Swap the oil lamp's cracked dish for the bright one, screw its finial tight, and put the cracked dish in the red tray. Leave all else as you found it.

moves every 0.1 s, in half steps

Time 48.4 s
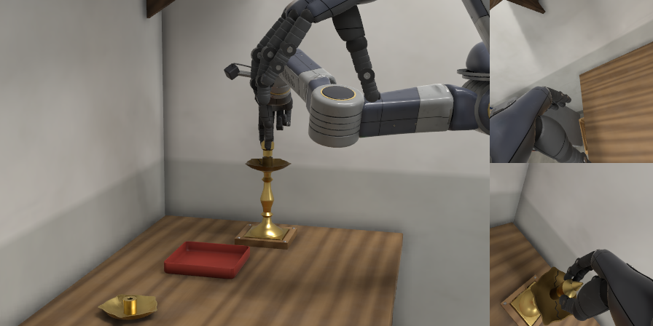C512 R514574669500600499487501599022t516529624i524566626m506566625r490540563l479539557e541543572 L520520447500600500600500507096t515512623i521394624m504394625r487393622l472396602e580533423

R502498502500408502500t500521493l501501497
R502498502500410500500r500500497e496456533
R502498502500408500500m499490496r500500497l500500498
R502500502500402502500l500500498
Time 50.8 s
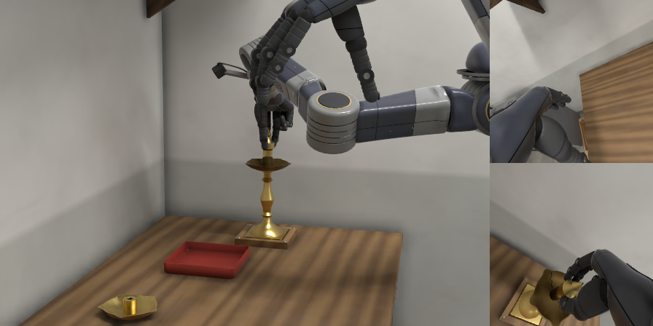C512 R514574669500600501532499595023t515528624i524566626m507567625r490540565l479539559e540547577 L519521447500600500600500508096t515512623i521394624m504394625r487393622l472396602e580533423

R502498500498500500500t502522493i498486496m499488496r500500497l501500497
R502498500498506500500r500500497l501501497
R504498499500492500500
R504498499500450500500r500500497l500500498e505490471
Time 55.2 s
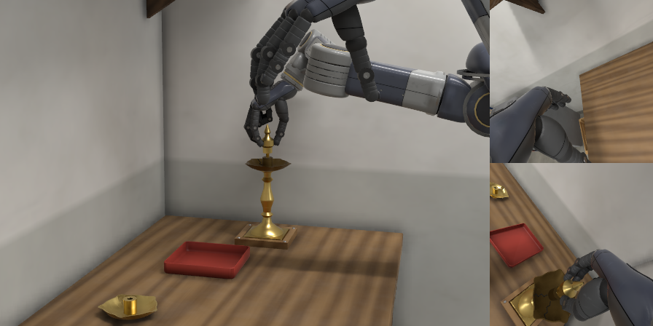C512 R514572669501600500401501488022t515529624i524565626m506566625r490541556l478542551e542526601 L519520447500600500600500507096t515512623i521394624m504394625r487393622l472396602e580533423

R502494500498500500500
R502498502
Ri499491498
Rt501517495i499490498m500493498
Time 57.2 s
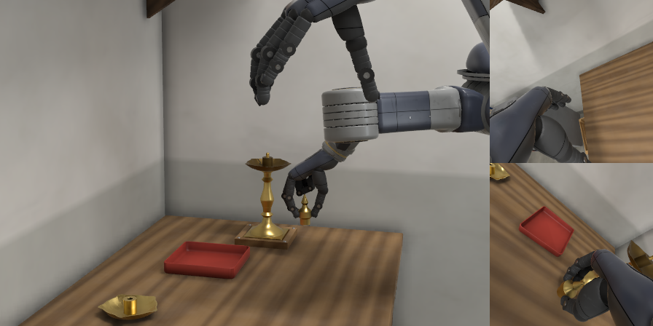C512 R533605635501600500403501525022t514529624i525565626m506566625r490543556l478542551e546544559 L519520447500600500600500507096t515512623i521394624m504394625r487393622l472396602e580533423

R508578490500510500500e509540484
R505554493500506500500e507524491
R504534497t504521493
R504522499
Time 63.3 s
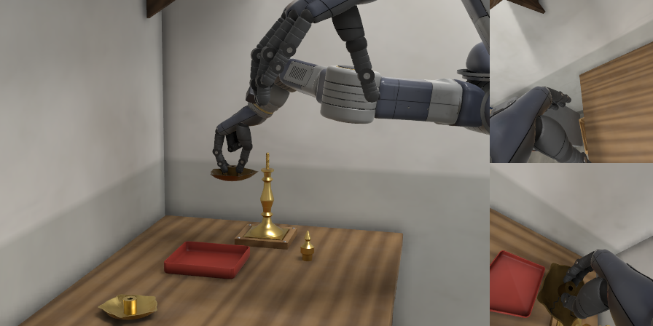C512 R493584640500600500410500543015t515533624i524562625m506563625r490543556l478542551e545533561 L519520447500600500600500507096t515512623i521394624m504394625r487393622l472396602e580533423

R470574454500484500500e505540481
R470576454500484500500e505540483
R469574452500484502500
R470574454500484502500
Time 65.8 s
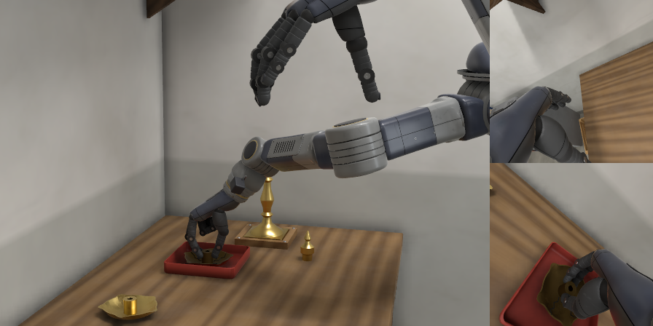C512 R482624623500600500403500524015t515532624i524561625m506563625r490543556l478542551e548555557 L519521447500600500600500507096t515512623i521394624m504394625r487393622l472396602e580533423

R504500501500502500500t500498500i500503500m500502500
R504496501t500497500i499504500m500504500
R502474502500498500500t500496500i500504500m500504500
R499450496t500491500i500510500m500509500r500498503l500498504
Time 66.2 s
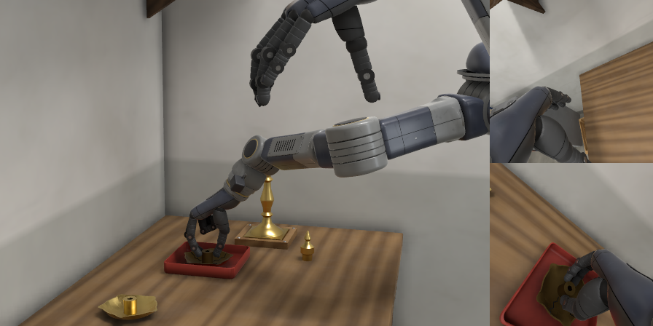C512 R482622623500600500403500525023t515529624i524566625m506567625r490543556l478542551e548554556 L519521447500600500600500507096t515512623i521394624m504394625r487393622l472396602e580533423

R492438477501494504500i500508500m500507500r500499503l500499503e505466481
R484440452501492508500i500505500m500504500r500498506l501498506e511468472
R473462427500490510500r500499503l500500503e520480462
R467486412500486512500l500500503
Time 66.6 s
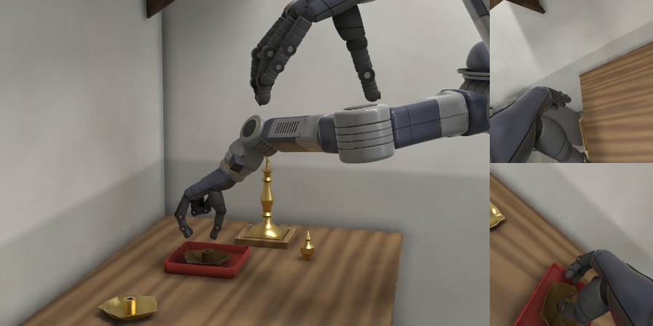C512 R477611613495600500402495519037t515521624i524574625m506574625r490541561l478540556e551548550 L520520447500600500600500508096t515512623i521394624m504394625r487393622l472396602e580533423

R466498408500486512500r500500502l500500502
R466500410500486514500t500499500e530510462
R466500408500486514500r500500502e525506469
R466500408500486512500r500500502l501500501e524508474
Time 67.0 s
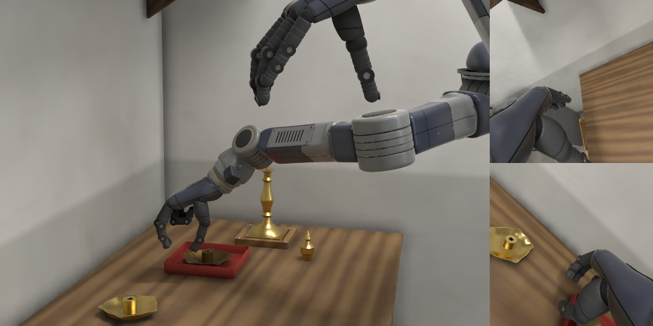C512 R469610592485599500401485508038t515521624i524573625m506574625r490541563l478540558e557550541 L519521447500600500600500507096t515512623i521394624m504394625r487393622l472396602e580533423

R466500408500486514500r500500502e521512478
R464498411500486514500e521512480
R466500410500484514500r500499501e518514485
R467498412500486514500
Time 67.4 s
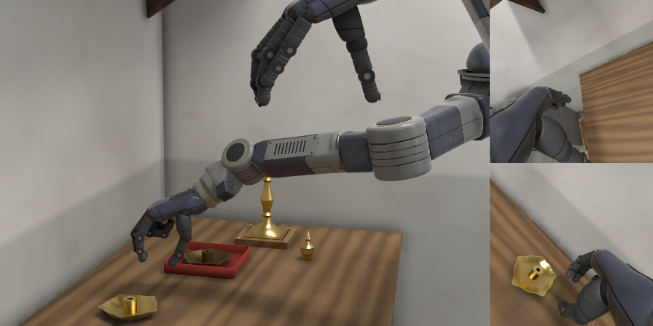C512 R460610572475597498403475497038t515520624i524573625m506574625r490541565l479540559e562552536 L519521447500600500600500507096t515512623i521394624m504394625r487393622l472396602e580533423

R473500426500488512500
R480500443499490508500
R489498471
hold
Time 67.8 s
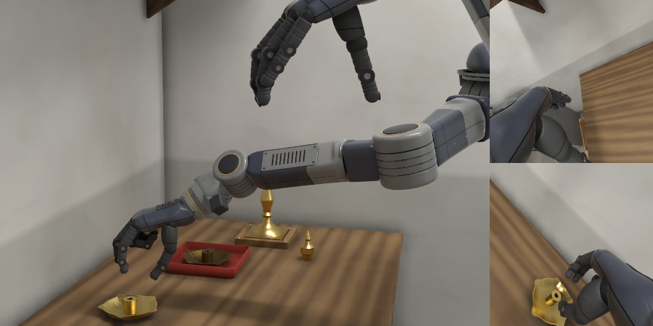C512 R455610559470595497405470490038t515520624i524573625m506574625r490540566l479540559e564555535 L519521447500600500600500507096t515512623i521394624m504394625r487393622l472396602e580533423

R502498502500500502500
hold
hold
R496506503501500492500
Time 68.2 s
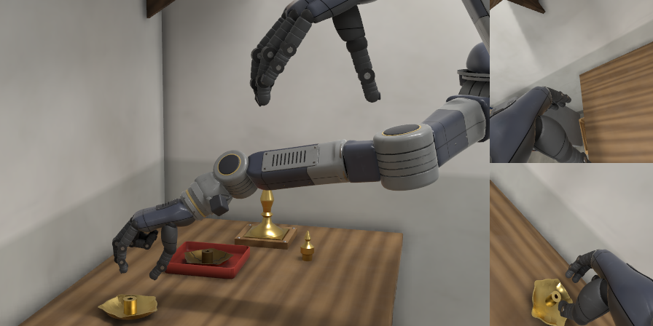C512 R455610559469595497405469490038t515520624i524573625m506574625r490540566l479540559e564555535 L520520447500600500600500507096t515512623i521394624m504394625r487393622l472396602e580533423

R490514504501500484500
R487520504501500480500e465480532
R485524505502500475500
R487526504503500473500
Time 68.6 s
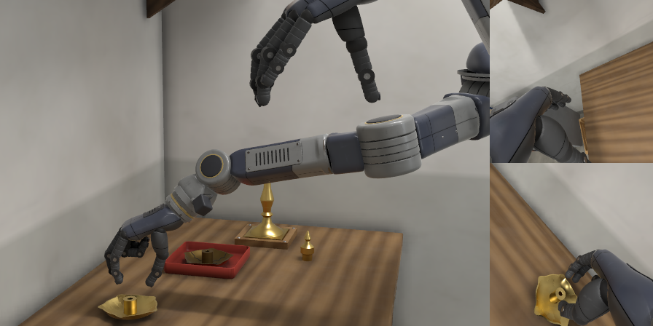C512 R452615559485599498402485490038t515520624i524573625m506574625r490540566l479540559e557552542 L519521447500600500600500507096t515512623i521394624m504394625r487393622l472396602e580533423

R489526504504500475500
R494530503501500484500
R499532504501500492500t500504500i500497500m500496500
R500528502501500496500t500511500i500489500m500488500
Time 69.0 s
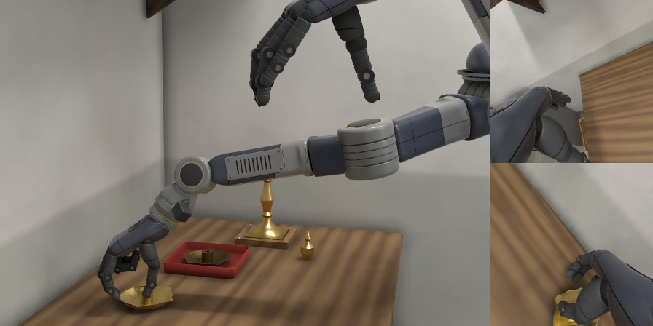C512 R451622559498600500401498490037t515521624i524573625m506573625r490540566l479540559e552555550 L519521447500600500600500507096t515512623i521394624m504394625r487393622l472396602e580533423

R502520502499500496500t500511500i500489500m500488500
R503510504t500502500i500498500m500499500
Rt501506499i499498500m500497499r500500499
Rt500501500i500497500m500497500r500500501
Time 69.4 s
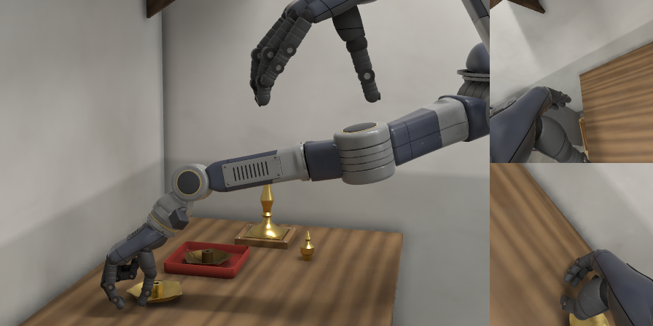C512 R450625559501600500401500490020t515530624i524565625m506565625r490540565l479540559e551557552 L519521447500600500600500507096t515512623i521394624m504394625r487393622l472396602e580533423

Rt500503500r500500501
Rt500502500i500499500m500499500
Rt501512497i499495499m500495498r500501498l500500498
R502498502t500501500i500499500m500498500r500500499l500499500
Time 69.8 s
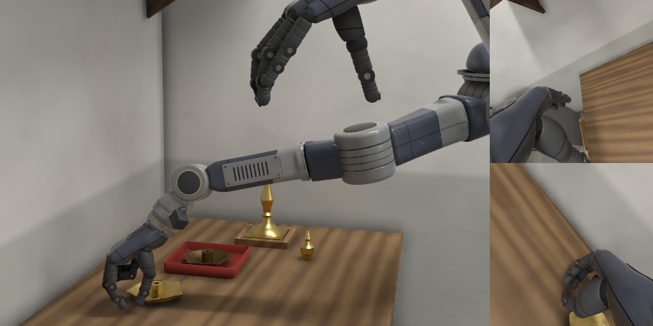C512 R450625559500600500401500490010t515535623i524561625m506560625r490540566l479540559e551557552 L519521447500600500600500507096t515512623i521394624m504394625r487393622l472396602e580533423

Rt501507498i499495499m500495499r500500498l500500499
R502490502t499485502i500511501m500512501r500500501l500500501
R502476502t500483502i500515501m500516501l500500501
R505462505e501474494
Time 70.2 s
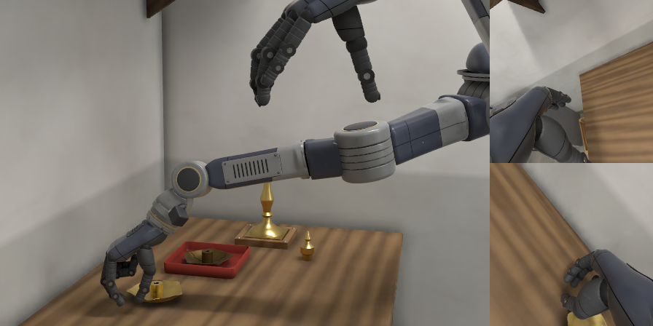C512 R450624559500600500401500490016t515532624i523564625m506563625r490540565l479539559e551556551 L519521447500600500600500507096t515512623i521394624m504394625r487393622l472396602e580533423

R510452510500500502500t500492500
R516454524499504506500
R528472546500508512500
R539488560501510516500
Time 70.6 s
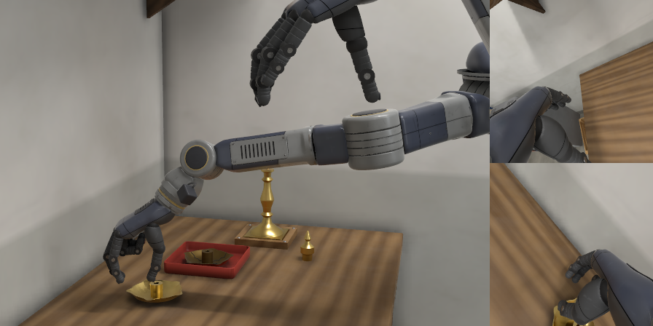C512 R452615563497600499400496492038t515521624i523574626m506573626r490540566l478539559e554550545 L519521447500600500600500507096t515512623i521394624m504394625r487393622l472396602e580533423

R541496564499512516500
R537496561498510514500
R531498551500508510500e508500490
R520500533501506506500e505500495
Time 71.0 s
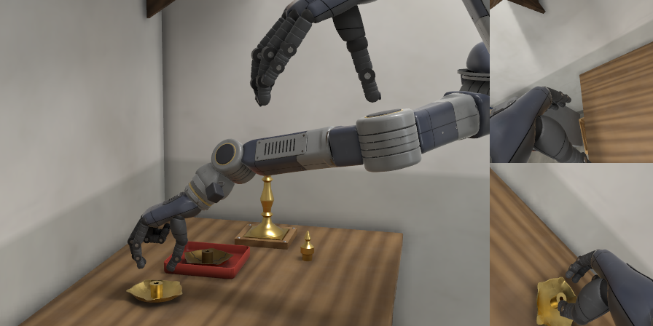C512 R461614577484599500401484500038t515520624i523574626m506573626r490540566l478539559e558549540 L520520447500600500600500507096t515512623i521394624m504394625r487393622l472396602e580533423

R509498515501502504500
hold
hold
hold
